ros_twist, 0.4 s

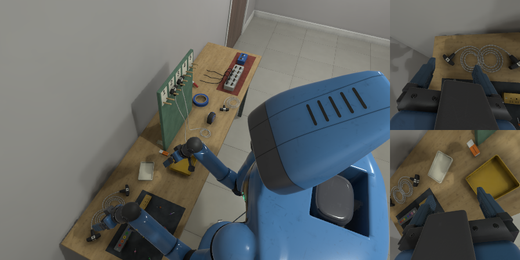R 479 -216 907, 50 0 -87, -42 -87 -24, 94. L 630 182 906, 67 14 -73, -11 -95 -28, 84. Base. Camera 131 421 2044, 22 -59 -78, -93 -38 3

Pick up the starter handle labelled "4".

right_twist: {linear: {x: 0.000, y: 0.000, z: 0.000}, angular: {x: 0.00, y: 0.00, z: 0.00}}
right_gripper: {position: 0.094}
left_twist: {linear: {x: 0.077, y: 0.053, z: -0.045}, angular: {x: 0.03, y: 0.58, z: -0.32}}
left_gripper: {position: 0.084}
cmd_vel: {linear: {x: 0.000, y: 0.000}, angular: {z: 0.000}}
